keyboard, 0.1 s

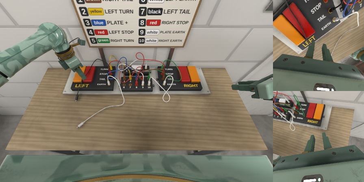R 402 395 278, -24 79 56, 91 -1 41, 26. L -270 472 394, 15 99 -8, 65 -16 -74, 26. Base. Head 0 57. Camera 605, 0 84 54, 100 0 0

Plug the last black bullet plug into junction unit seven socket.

L> a5 f3 s5 k2 q3 j2
